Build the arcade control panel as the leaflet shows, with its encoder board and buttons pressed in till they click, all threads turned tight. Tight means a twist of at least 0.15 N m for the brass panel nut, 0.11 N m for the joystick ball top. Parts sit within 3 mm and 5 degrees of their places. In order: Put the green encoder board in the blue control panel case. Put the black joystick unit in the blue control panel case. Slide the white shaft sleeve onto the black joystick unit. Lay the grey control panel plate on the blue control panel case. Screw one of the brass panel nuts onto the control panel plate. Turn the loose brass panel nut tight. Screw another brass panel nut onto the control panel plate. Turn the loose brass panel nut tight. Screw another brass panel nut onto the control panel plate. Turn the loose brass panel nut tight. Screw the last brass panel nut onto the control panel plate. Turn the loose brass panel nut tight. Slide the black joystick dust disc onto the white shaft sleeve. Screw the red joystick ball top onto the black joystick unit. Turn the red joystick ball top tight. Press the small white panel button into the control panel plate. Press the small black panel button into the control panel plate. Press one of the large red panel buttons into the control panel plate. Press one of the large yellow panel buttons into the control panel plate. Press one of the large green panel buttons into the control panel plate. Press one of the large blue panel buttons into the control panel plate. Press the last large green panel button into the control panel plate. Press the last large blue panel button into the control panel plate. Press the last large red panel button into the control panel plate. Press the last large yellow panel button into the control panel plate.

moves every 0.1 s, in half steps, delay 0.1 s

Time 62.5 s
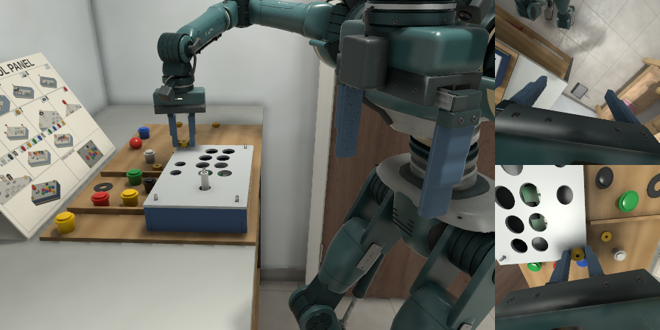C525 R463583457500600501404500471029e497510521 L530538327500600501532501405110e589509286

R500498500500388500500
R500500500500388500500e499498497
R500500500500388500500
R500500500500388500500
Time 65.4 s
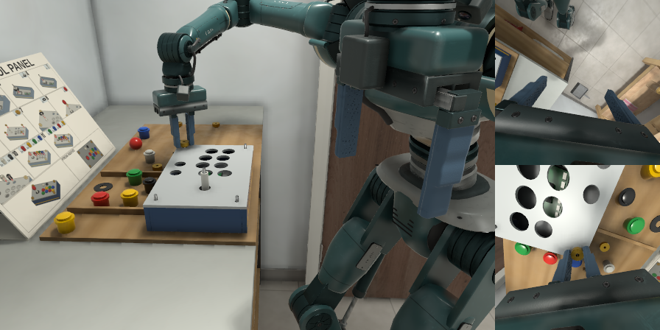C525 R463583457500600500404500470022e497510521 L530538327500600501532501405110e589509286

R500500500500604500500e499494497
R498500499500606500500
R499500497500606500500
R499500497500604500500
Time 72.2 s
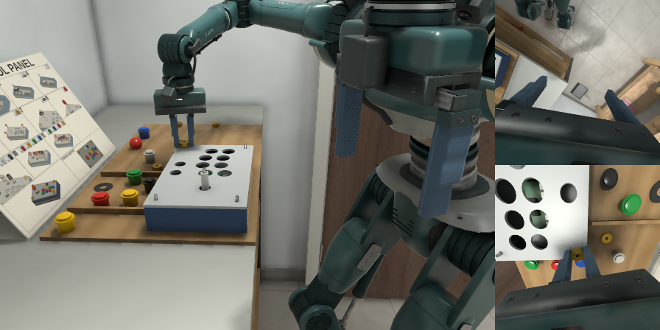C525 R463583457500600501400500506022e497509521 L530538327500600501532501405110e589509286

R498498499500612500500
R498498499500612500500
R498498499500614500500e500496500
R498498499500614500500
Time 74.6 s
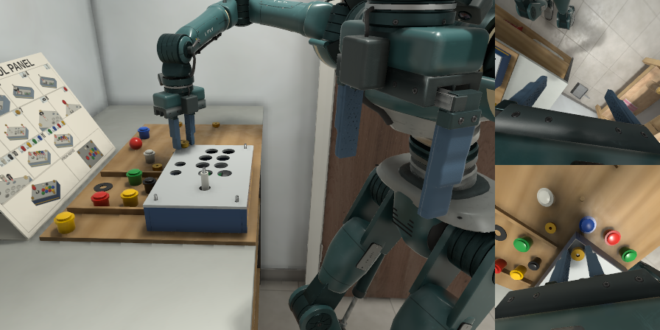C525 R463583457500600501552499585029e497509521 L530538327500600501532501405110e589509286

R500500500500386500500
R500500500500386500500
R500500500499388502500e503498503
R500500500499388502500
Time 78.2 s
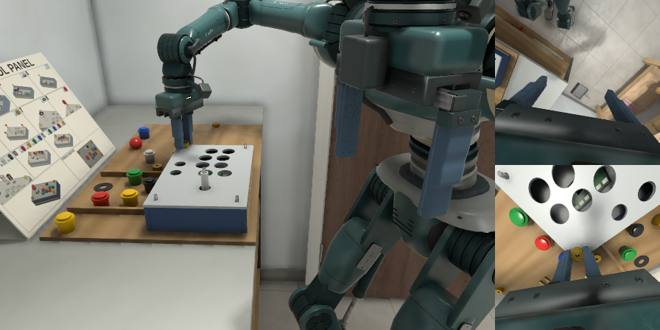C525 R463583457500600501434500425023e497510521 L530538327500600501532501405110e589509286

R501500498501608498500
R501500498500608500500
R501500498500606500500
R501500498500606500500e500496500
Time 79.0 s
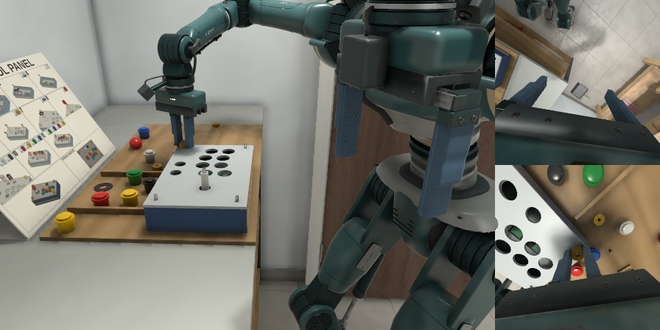C525 R463583457500600501427499568023e497509521 L530538327500600501532501405110e589509286

R498500499500606500500
R498500499500606500500
R498500499500608500500e500496500
R498500499500608500500
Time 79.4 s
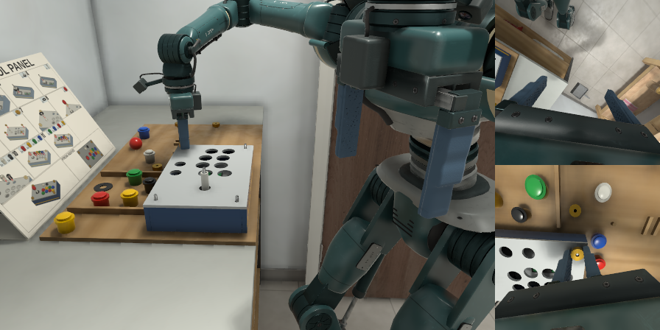C525 R463583457500600501497499600023e497509521 L530538327500600501532501405110e589509286

R498500499500608500500
R498500499500584500500
R498500499500542500500
hold
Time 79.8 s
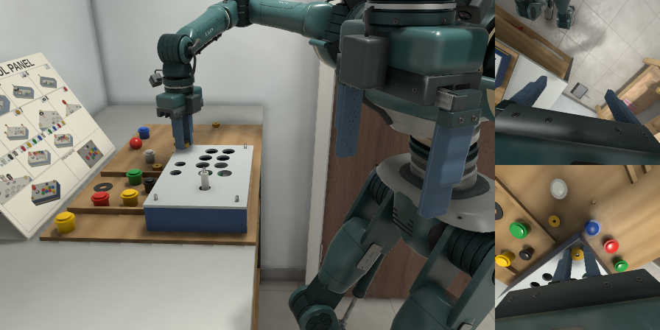C525 R463583457500600501551499586023e497509521 L530538327500600501532501405110e589509286

hold
R498500499500502500510
R498500499500502500506
hold
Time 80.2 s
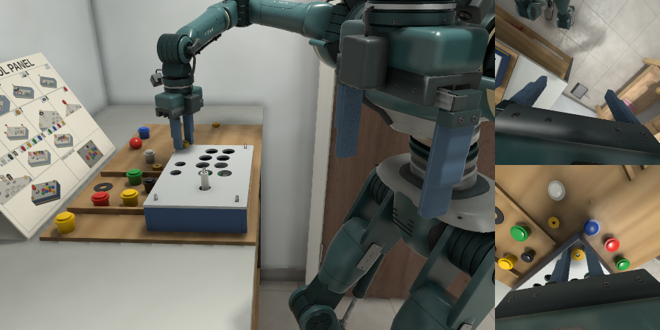C525 R462583457500600501552499586030e497509521 L530538327500600501532501405110e589509286

hold
hold
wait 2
R500488500e502492501
R499476506500496500505e506488505
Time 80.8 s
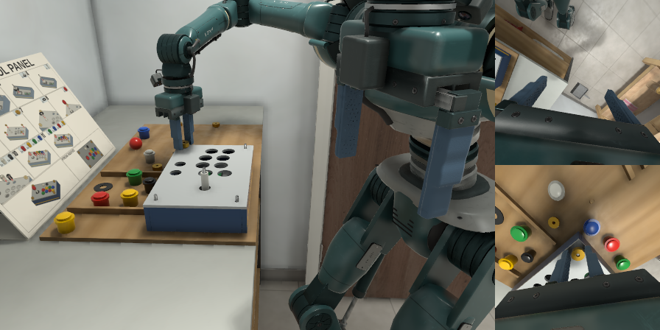C525 R462582457500600501552499585029e497509521 L530538327500600501532501405110e589509286

R495470531500474500500e519492520
R487474558500450500500
R482488578500434500500
R480502586500426500500
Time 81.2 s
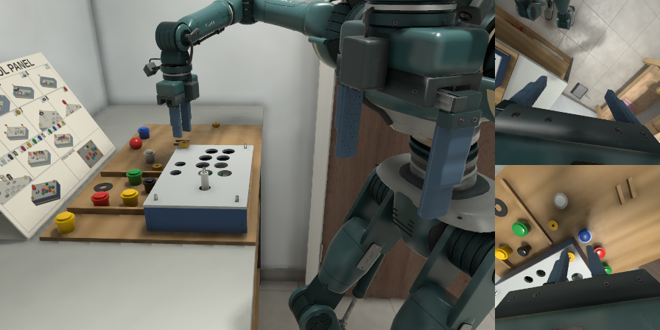C525 R460577468500600501522499597034e503509527 L530538327500600501532501405110e589509286

R481512588500420500500
R481516590500420500500
R481518588500420500500
R480518587500420500500
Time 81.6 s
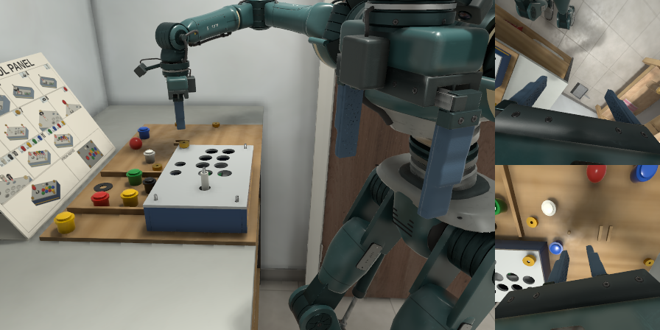C525 R456580487501600501465499594034e512514535 L530538327500600501532501405110e589509286

R480518587500420500500
R481516590500420500500
R481516590502420501500
R480516587502420501500
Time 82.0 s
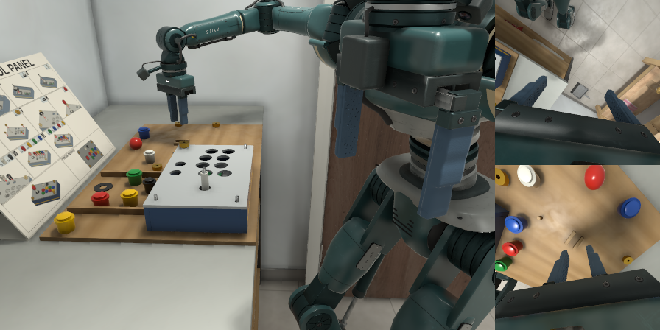C525 R452584507501600501419500558034e518517539 L530538327500600501532501405110e589509286

R480518587500418500500
R480518587500420500500
R481518588500420500500
R481516584500424500500e496496498
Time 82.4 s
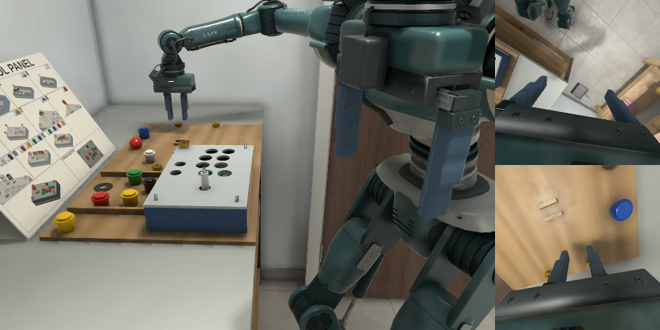C525 R448588526502600502400501502034e519518540 L530538327500600501532501405110e589509286

R484512568499438502500e493494497 Le502498501
R490508546502456501500
R494504523502476501500
hold
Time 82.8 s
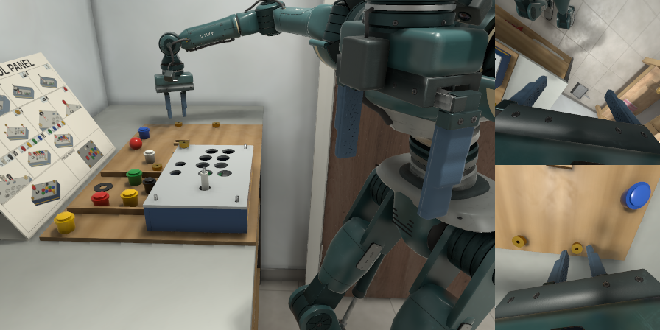C525 R446590537501600502405502469034e518517539 L530538327500600501532501405110e589508286

R500500500
hold
R500502500
R501514498
R503526499
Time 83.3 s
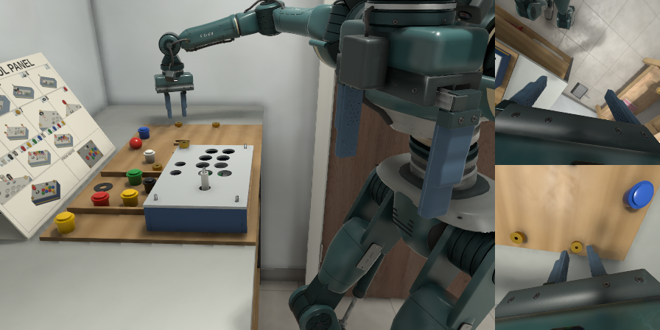C525 R446591537501600502405502469034e518517539 L530538327500600501532501405110e589508286

R503534499
R502534501
R502522501
hold
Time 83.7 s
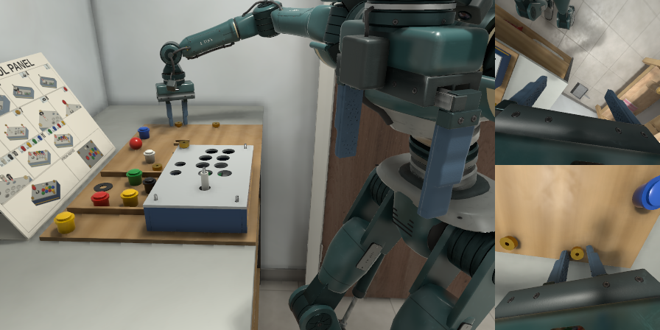C525 R446597537501600502405502468034e517518538 L530538327500600501532501405110e589508286

hold
R500500500500500500466
hold
hold
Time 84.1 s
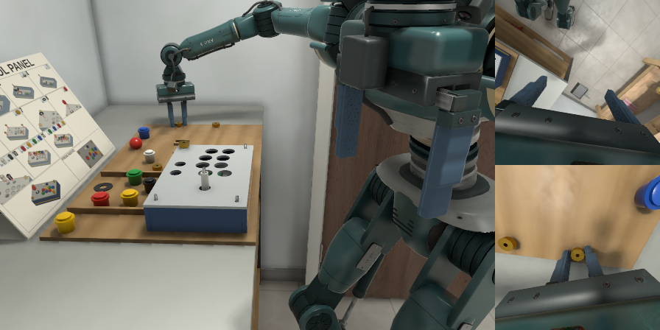C525 R446597537501600502405502468023e517518538 L530538327500600501532501405110e589508286

hold
hold
hold
R500490500
R503478495500496500500
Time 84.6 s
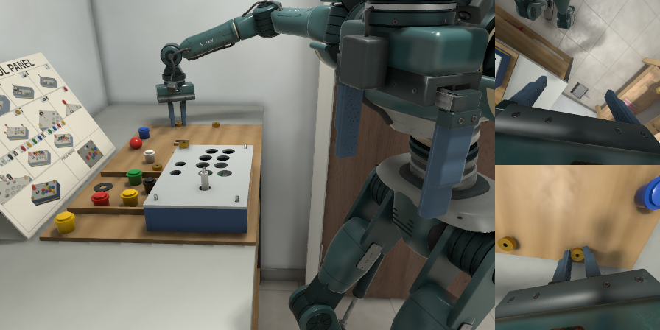C525 R446597537501600502405502468023e517518538 L530538327500600501532501405110e589508286

R517466473499476502500
R537460444500452500500
R550466424500434500500
R558476412498426499500
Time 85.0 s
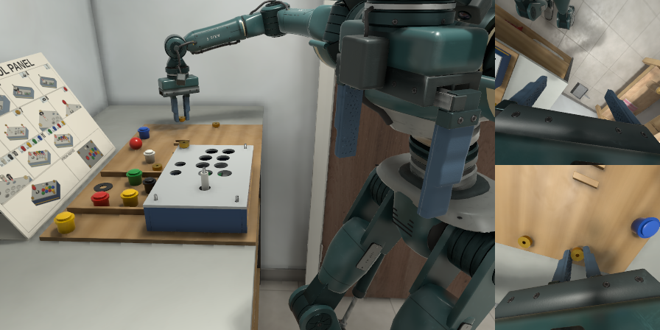C525 R453589526500600502419501441023e524519542 L530538327500600501532501405110e589508286

R560482409499422497500
R561482407499420497500
R561482407498420499500
R562484408498420499500
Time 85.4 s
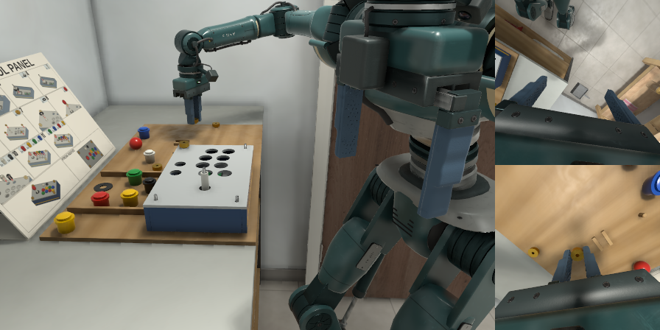C525 R465585506500600502466502406023e529520544 L530538327500600501532501405110e589508286

R561484407499420497500
R561484407499420497500
R561482407498420499500
R561484407500420500500
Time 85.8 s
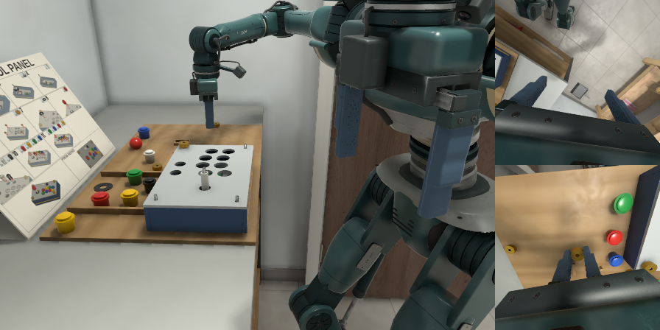C525 R478581486500600501525501403023e526519543 L530538327500600501532501405110e589508286

R561484407500422500500e453480478 Le502500501
R560484409499422497500e444472470
R559482410498422499500e437466460
R558484412498424499500e430466450
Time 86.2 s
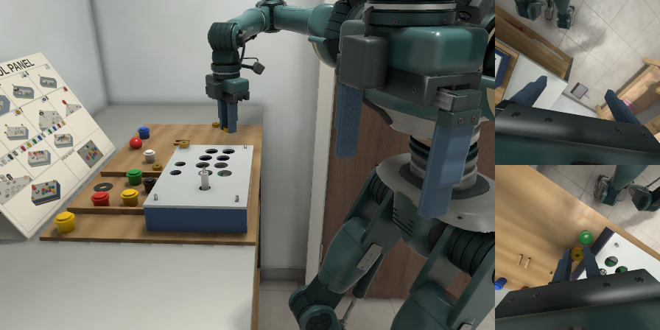C525 R491578466500600501575501434023e514513537 L530538327500600501532501405110e589509286

R545486431500440500500
R532490451498458499500
R516496474498478499500
hold
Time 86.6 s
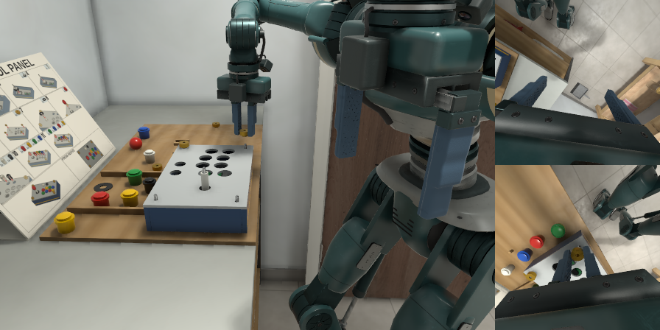C525 R499575455500600500593500463023e505509529 L530538327500600501532501405110e589508286

R500500500
hold
R500502500
R498514499
R498526499
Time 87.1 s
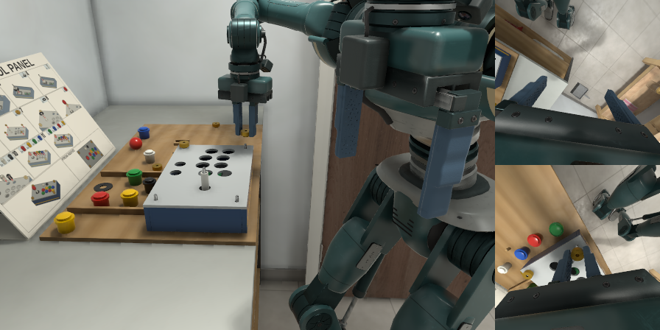C525 R499576454500600500593500463023e504509529 L530538327500600501532501405110e589508286

R500530500
R500526500
R500516500
hold
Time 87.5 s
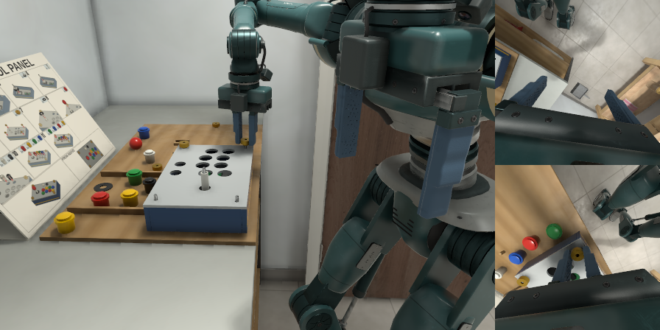C525 R499582454500600500593500463023e503511528 L530538327500600501532501405110e589508286

hold
R500502500500544500500
R500502500500588500500e499498497
R500502500500606500500
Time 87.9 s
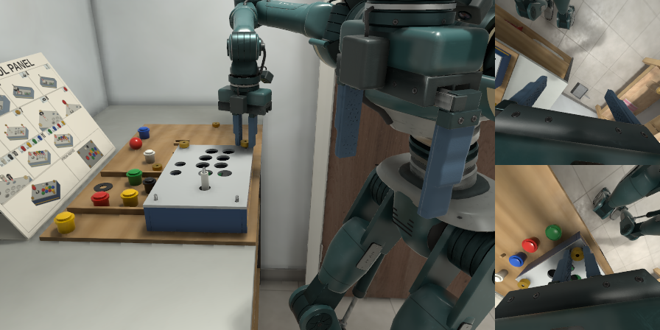C525 R499582454500600500583500444023e503511528 L530538327500600501532501405110e589508286

R500500500500606500500
R500500500500606500500
R500500500500606500500e500498500
R500500500500606500500
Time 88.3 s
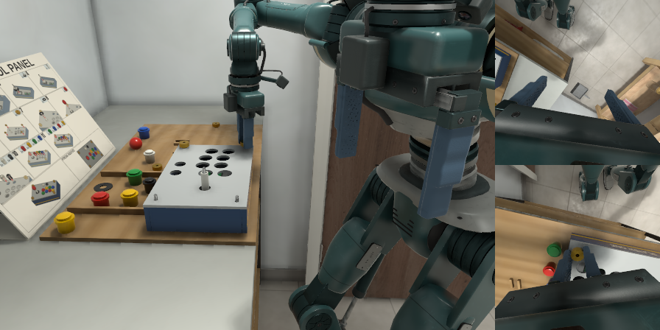C525 R499582454500600500519500402023e503511528 L530538327500600501532501405110e589509286

R500500500500606500500
R500500500500606500500
R500500500500606500500e500500500
R500500500500606500500
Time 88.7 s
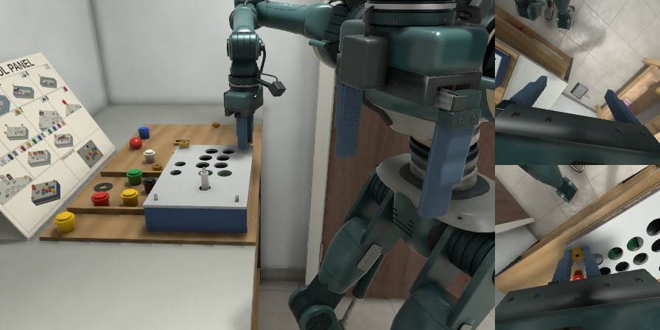C525 R499582454500600500444500417023e503512528 L530538327500600501532501405110e589509286

R500500500500606500500
R500500500500606500500e500500500
R500500500500606500500
R500500500500606500500
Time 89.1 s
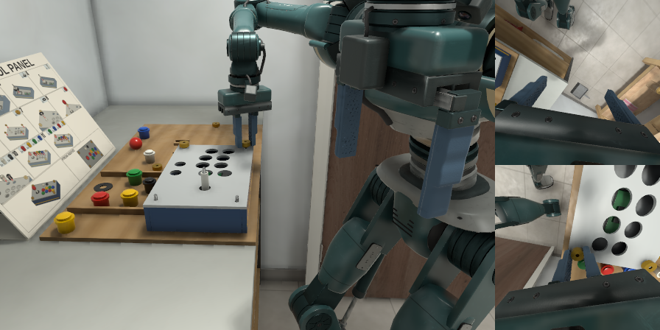C525 R499582454500600500402500482023e503512528 L530538327500600501532501405110e589508286

R500500500500606500500
R500500500500606500500e500496500
R500500500500606500500
R500500500500606500500
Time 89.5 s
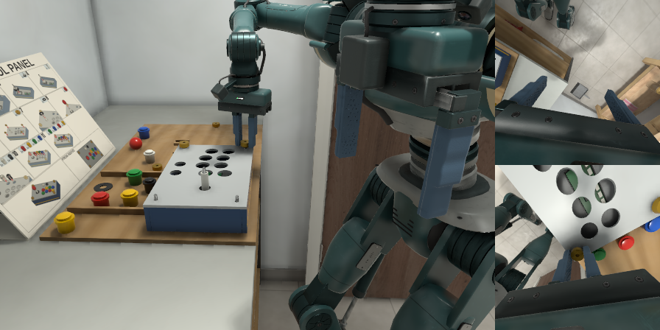C525 R499582454500600500418500557023e503512528 L530538327500600501532501405110e589508286

R500500500500606500500
R500500500500606500500
R500500500500606500500e501496503
R500500500502606501500
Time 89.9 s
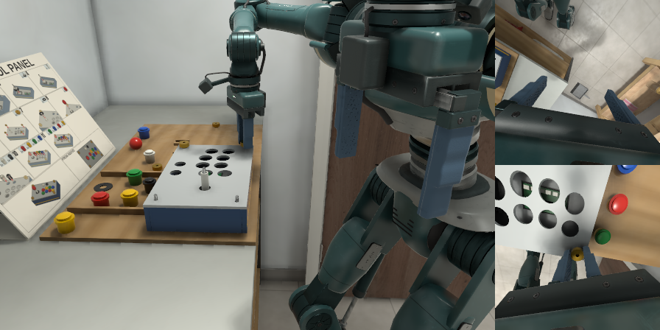C525 R499582454500600500482500598023e504513528 L530538327500600501532501405110e589508286

R500500500502606501500
R500500500500606500500
R500500500500606500500e501498503
R500500500502606501500
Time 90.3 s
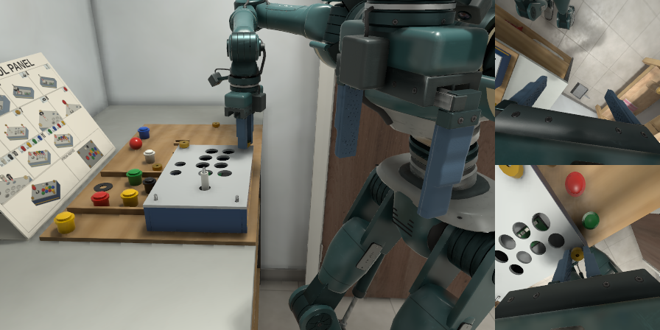C525 R499582454500600500557500582023e504513528 L530538327500600501532501405110e589508286

R500500500500600500510
R500500500500562500507
R500500500500514500500
R500500500500458500500
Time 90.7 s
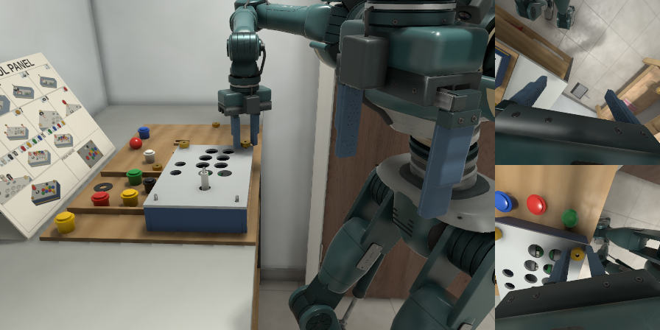C525 R499582454500600500592500539030e503514528 L530538327500600501532501405110e589508286

R500500500500412500500e500494500
R500500500500392500500
R500500500500388500500
R500500500500388500500
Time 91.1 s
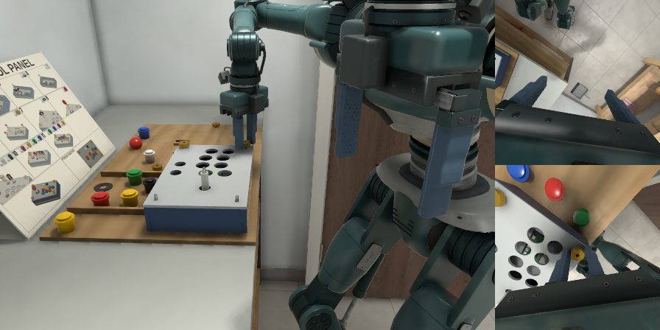C525 R499582454500600500551500586030e504513528 L530538327500600501532501405110e589508286

R500500500500386500500e499492497
R500500500500386500500
R500500500500388500500
R500500500500388500500
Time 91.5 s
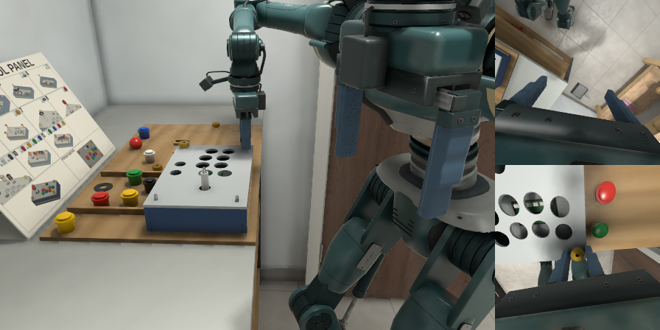C525 R499582454500600500470500595030e503513528 L530538327500600501532501405110e589508286

R500500500500388500500
R500500500500388500500e500494500
R500500500500386500500
R500498500500386500500
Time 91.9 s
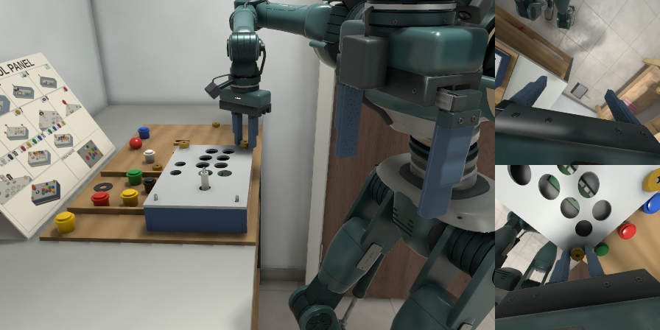C525 R499582454500600500409500542030e503512528 L530538327500600501532501405110e589508286

R500500500500388500500
R500500500500388500500e500496500
R500500500500388500500
R500500500500388500500
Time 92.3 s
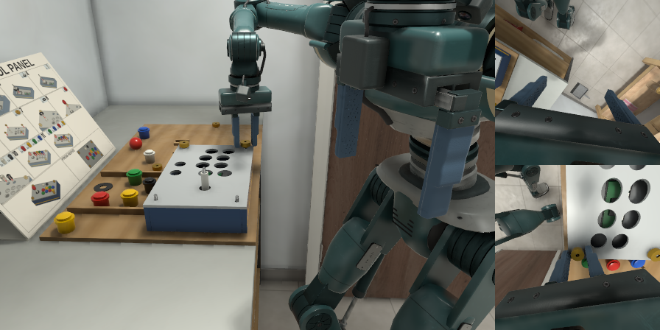C525 R499582454500600500408500460030e503512528 L530538327500600501532501405110e589508286

R500502500501388498500e498496499
R500500500501386498500
R500500500500388500500
R500500500500388500500e500496500
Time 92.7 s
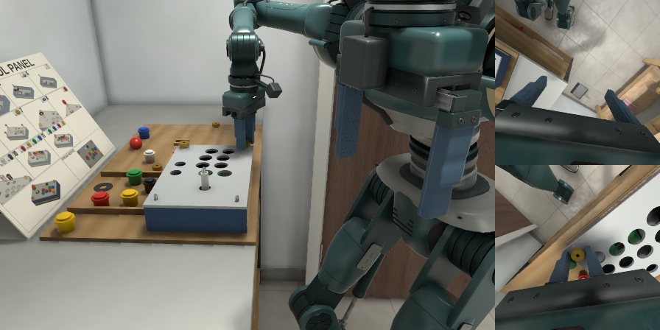C525 R499582454500600501468501405030e503512528 L530538327500600501532501405110e589508286

R500500500500388500500
R500498500500388500500
R502500501500388500500e501496503
R500500500500388500500
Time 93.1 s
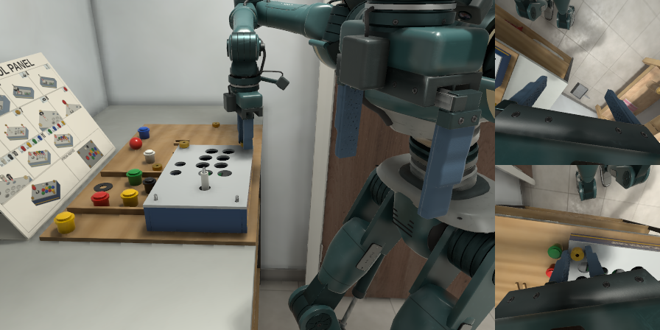C525 R499582454500600500549500413030e503511528 L530538327500600501532501405110e589508286

R500500500500394500500
R500500500500434500500
R500500500500476500500
hold
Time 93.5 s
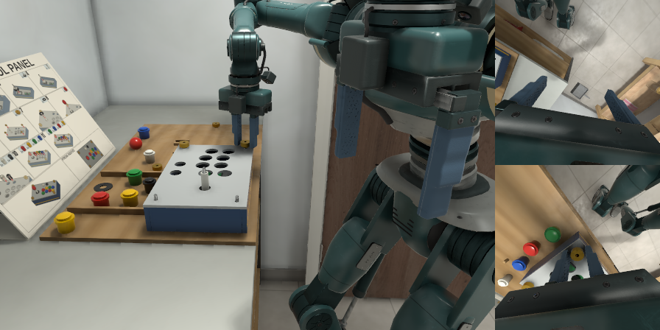C525 R499582454500600500590500456030e503511528 L530538327500600501532501405110e589508286

hold
R500500500500500500483
hold
hold
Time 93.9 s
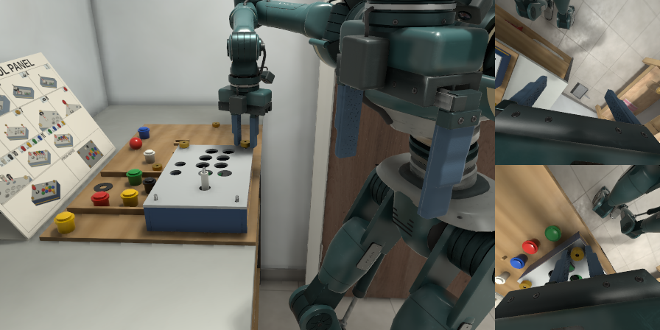C525 R499582454500600500590500457024e503511528 L530538327500600501532501405110e589508286

hold
R500500500500508500500
R500500500500544500500
R500500500501582498500e498496495
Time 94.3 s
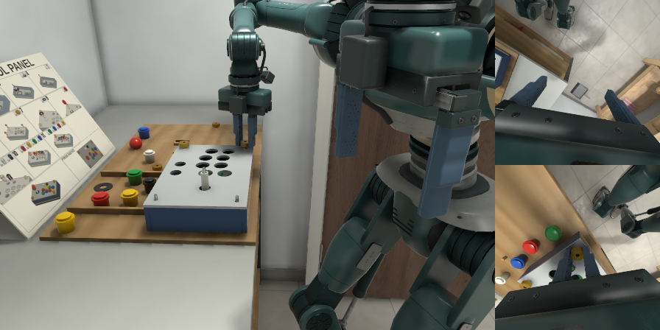C525 R499582454500600500587500451021e503512528 L530538327500600501532501405110e589508286

R500500500500600500500
R500500500500604500500
R500500500500604500500
R500502500500604500500e499498497
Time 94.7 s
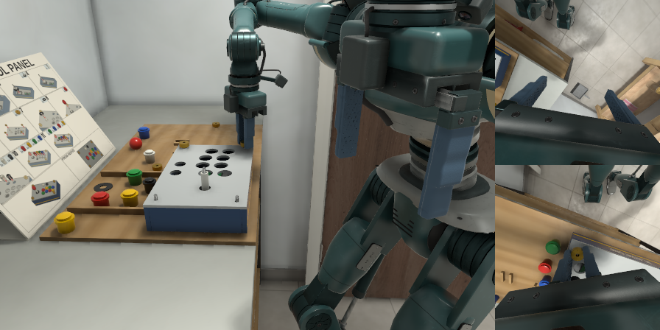C525 R499582454500600500532500405021e503512528 L530538327500600501532501405110e589509286

R500502500500604500500
R500502500500606500500
R500502500500606500500
R500502500500604500500
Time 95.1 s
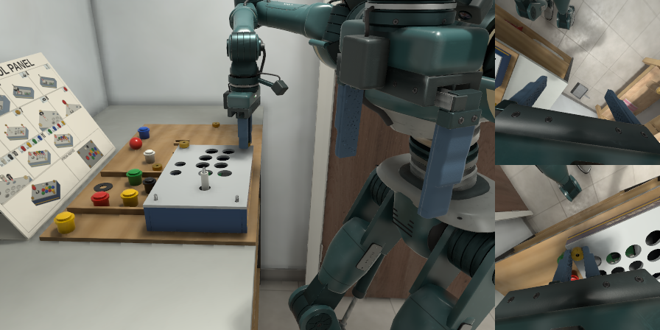C525 R499582454500600500456500410021e503512528 L530538327500600501532501405110e589509286

R500502500500604500500e500500500
R500502500500604500500
R500502500500604500500
R500502500500604500500e500502500
